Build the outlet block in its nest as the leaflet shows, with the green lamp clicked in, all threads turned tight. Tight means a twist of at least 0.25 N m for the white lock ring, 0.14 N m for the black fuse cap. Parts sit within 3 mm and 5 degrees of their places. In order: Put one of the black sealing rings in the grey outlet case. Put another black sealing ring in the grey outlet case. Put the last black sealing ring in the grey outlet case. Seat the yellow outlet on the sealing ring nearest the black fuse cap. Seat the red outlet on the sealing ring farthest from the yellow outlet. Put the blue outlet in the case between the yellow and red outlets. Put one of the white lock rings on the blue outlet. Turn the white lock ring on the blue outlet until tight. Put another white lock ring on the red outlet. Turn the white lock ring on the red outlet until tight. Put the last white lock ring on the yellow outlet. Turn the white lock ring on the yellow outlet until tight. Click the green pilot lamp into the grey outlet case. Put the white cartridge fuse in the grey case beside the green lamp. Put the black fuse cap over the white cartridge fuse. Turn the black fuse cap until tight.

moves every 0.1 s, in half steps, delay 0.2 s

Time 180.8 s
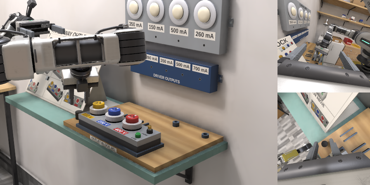C518 R444613561486589543595500531038e488550476 L418558586568507427427499432110e336601594

R500546500
R500538500
R500522500
hold
hold
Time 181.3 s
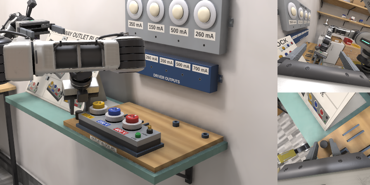C518 R444622561486589543595500532038e487555477 L418558587568507427427499432110e336601594

R500500500
hold
R500500500500500500476
hold
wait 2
R500498500
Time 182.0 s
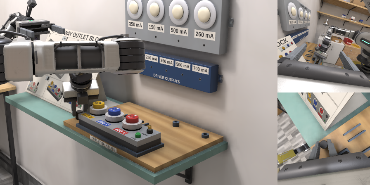C518 R444623561486589543595500532024e487556477 L418558586568507427427499432110e336601594

R501484498
R501468498
R505446496
R510430490
R525426475e511452458
R537430461
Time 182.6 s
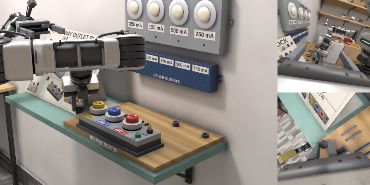C518 R444616560486589543595500532024e488552476 L418558587568507427427499432110e336601594

R553446445
R567464432
R579482422
R582494417
R583500415500498500500e491508392
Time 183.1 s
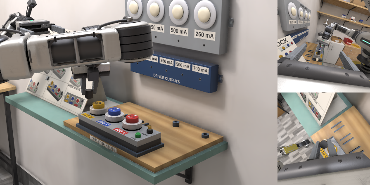C518 R456600548486589543595500532024e491544458 L418558587568507427427499432110e336601594

R585502416e483508397
R586502415500500500500e477512405
R586502415e473512417
R585500416e471508427
R581504419e472508439
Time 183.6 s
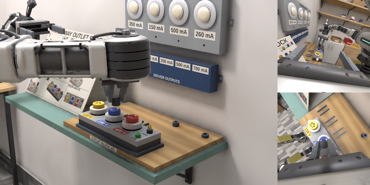C518 R479600525485589543595500532024e488547429 L418558587568507427427499432110e336600594

R571512429
R556520444500498500500
R533522468
R514520487
R504512497
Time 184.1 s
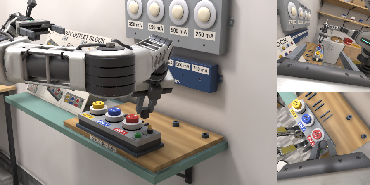C518 R500602504485589543594500533024e481550414 L418558586568507427427499432110e336600594

R500504500
hold
hold
R500500500
R502504501498500499500
R503508504
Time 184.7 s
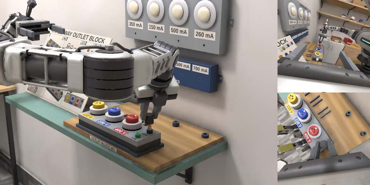C518 R501605503485589543594500533024e481550414 L418558586568507427427499432110e336600594

R503510504
R502510501
R500510500
R500510500
R500510500
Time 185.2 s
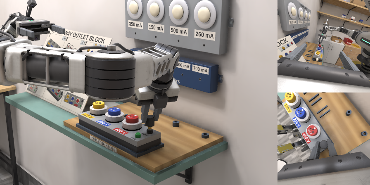C518 R501607504485589543594500533024e481550415 L418558586568507427427499432110e336600594

R500510500
R500510500
R500508500
R500508500
R500510500
